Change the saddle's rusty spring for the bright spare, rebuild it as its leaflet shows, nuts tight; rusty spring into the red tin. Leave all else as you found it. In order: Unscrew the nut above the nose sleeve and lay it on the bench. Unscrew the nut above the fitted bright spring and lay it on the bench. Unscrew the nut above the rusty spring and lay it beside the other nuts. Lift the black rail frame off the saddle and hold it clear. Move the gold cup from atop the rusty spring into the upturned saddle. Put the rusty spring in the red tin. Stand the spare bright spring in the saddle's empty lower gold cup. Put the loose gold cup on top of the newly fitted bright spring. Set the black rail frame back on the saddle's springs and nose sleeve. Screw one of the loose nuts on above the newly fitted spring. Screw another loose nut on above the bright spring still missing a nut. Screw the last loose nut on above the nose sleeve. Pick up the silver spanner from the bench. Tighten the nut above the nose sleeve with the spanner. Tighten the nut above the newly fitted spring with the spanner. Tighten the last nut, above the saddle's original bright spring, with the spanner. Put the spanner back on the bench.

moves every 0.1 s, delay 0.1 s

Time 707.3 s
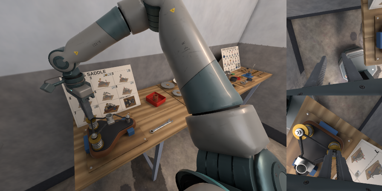C534 R435591336500600500419500558012e513488345 L382578288500600500586500550044e347528213 E462535

R502499500500500500514
hold
hold
hold
hold
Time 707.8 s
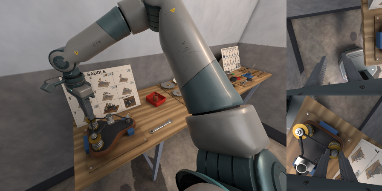C534 R435591336500600500419500558026e513488345 L382578288500600500586500550044e347528213 E462535

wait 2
R501493500500498500500
R503485502500494500500
R512478508500481500500
R523476516500466500500
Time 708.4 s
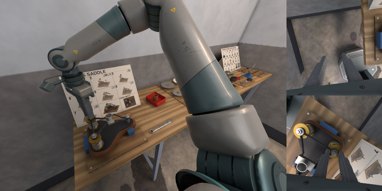C534 R435588337500600500417500555026e515488345 L382578288500600500586500550044e347528213 E462535

R537481527500451501500
R547490536500440501500
R553502540500435500500e558533534
R554511541500432500500e556537531
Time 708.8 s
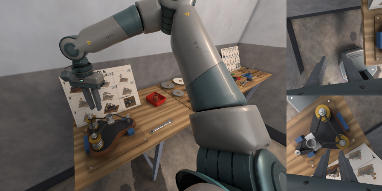C534 R449583347499600500400499493026e532495355 L382578288500600500586500550044e347528213 E462535

R551521539501432500500
R548529537501432500500
R544539532501432499500
R538546528500432499500e534547520
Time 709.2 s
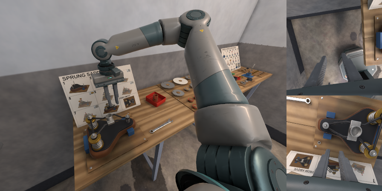C534 R465591360499600500434499425026e549509364 L382578288500600500586500550044e347528213 E462535

R529552521500434499500e523545517
R520553514500439500500e515540514
R512544507500452500500e506530510
R506531503501466500500
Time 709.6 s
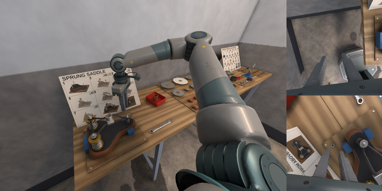C535 R473607365500600499493499400026e556522369 L382578288500600500586500550044e347528213 E462535

R502516501501481500500
R501507499
hold
hold
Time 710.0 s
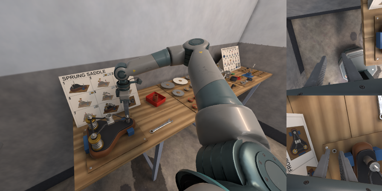C535 R474613366500600500516500401026e556525369 L382578288500600500586500550044e347528213 E462535

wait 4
R500499499
hold
hold
R500503498
R500507498
R500514498
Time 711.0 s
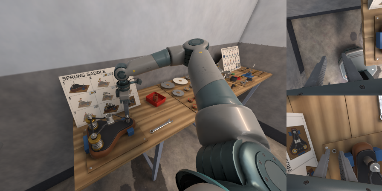C534 R473614366500600500516500401026e556525370 L382578288500600500586500550044e347528213 E462535

R500518499
R500518499
R501513499
R501507499
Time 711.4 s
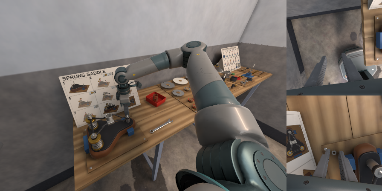C535 R473620366500600500516500401026e555528370 L382578288500600500586500550044e347528213 E462535

hold
hold
hold
R500499500500500501474
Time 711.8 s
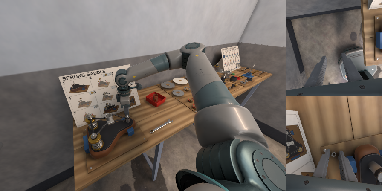C535 R473621366500600500516500401026e555529371 L382578288500600500586500550044e347528213 E462535

hold
hold
R500499499500500500500
hold
hold
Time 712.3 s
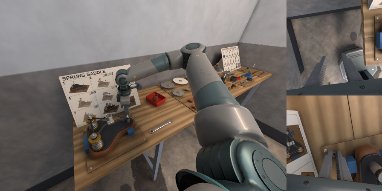C535 R473621366500600500516500401012e555529371 L382578288500600500586500550044e347528213 E462535

R501494499500497500500
R501488499500492500500
R501477499500478500500
R501469498500464500500e502490497
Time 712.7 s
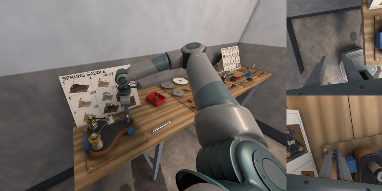C535 R473619366500600500521500402012e556528370 L382578288500600500586500550044e347528213 E462535

R501461498500450500500e503487496
R501456497500442500500e503485495
R501454495500438499500
R502454493500437499500
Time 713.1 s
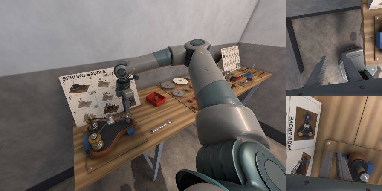C535 R473606365499600500570500428012e558523369 L382578288500600500586500550044e347528213 E462535

R502454491500436499500
R503455489500436500500e502490496
R504456484500436500500e501489496
R505460479500436500500e501489496
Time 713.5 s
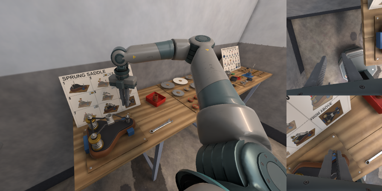C535 R474591363500600500600500493012e559520367 L382578288500600500586500550044e347528213 E462535

R507470471500437499500e500494498
R508482466500438499500e499499500
R509500463500438499500e498507503
R508516465499438500500e497513505
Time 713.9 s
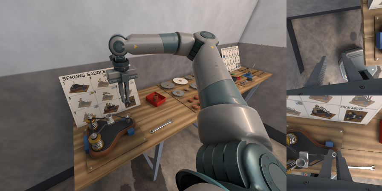C534 R476582352500600501573499568012e560519367 L382578288500600500586500550044e347528213 E462535

R507526473499441500500
R504530481499448500500
R502526490500464500500
R501520495500480500500
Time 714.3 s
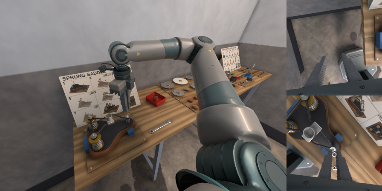C535 R478591345500600500521500598012e559525369 L382578288500600500586500550044e347528213 E462535

R501511498500492500500
R501505498
hold
hold
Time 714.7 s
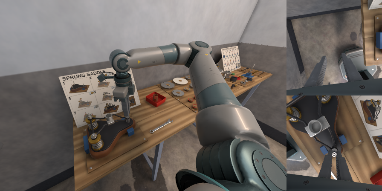C534 R478594344500600500513500599012e559527370 L382578288500600500586500550044e347528213 E462535

hold
R501500500
R501501501
R501503501
R501505500
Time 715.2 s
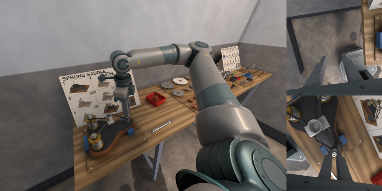C534 R478595345500600500514500599012e559528370 L382578288500600500586500550044e347528213 E462535

R500506499
R500506499
hold
R501502499
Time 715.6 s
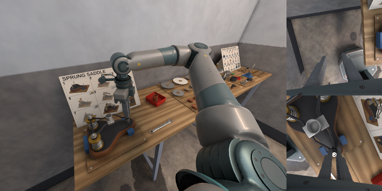C534 R478597345501600499514501599012e559529370 L382578288500600500586500550044e347528213 E462535

hold
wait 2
R501499500501503500500
R501499500501523500500e499495499
R500499500501546500500
